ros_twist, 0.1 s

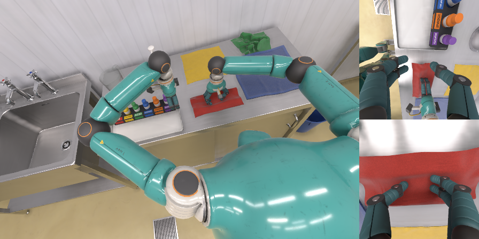R 477 21 918, 0 1 -100, -1 100 1, 45, tips 0 -31 145, 12 30 147, -12 30 147. L 428 226 1063, 9 0 -100, 100 1 9, 44, tips 0 31 145, 12 -30 147, -12 -30 147. Base. Camera -52 177 1665, 53 6 -85, -18 -97 -18

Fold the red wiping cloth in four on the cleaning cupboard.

right_twist: {linear: {x: 0.000, y: 0.000, z: 0.000}, angular: {x: 0.00, y: 0.00, z: 0.00}}
right_gripper: {position: 0.035}
right_thumb: {thumb_x: 0.000, thumb_y: 0.000, thumb_z: 0.000}
right_index: {index_x: 0.000, index_y: 0.000, index_z: 0.000}
right_middle: {middle_x: 0.000, middle_y: 0.000, middle_z: 0.000}
left_twist: {linear: {x: 0.000, y: 0.000, z: 0.000}, angular: {x: 0.00, y: 0.00, z: 0.00}}
left_gripper: {position: 0.044}
left_thumb: {thumb_x: 0.000, thumb_y: 0.000, thumb_z: 0.000}
left_index: {index_x: 0.000, index_y: 0.000, index_z: 0.000}
left_middle: {middle_x: 0.000, middle_y: 0.000, middle_z: 0.000}
cmd_vel: {linear: {x: 0.000, y: 0.000}, angular: {z: 0.00}}
